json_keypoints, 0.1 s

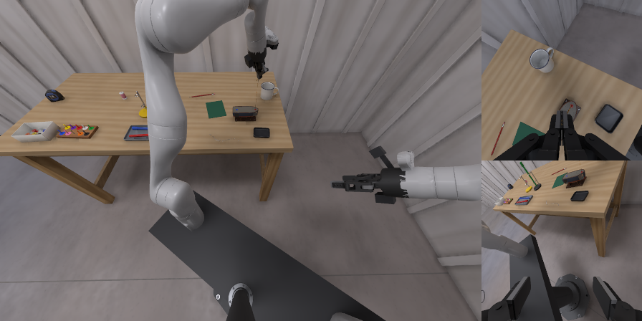R 377 -97 1044, -1 72 -70, 80 -41 -43, 85. L 699 387 1111, 39 4 -92, -41 -89 -21, 1. Camera 5 39 1496, 48 31 -82, 55 -84 0
{"right": {"points": [378.0, -183.3, 1127.2, 335.0, -75.5, 1066.4, 419.4, -119.0, 1020.8]}, "left": {"points": [652.4, 382.7, 1221.7, 695.0, 377.9, 1109.2, 703.5, 396.4, 1113.5]}}

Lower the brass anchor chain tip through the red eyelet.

{"left": {"points": [652.3, 382.7, 1211.7, 695.1, 378.2, 1099.2, 703.3, 396.0, 1103.4]}}
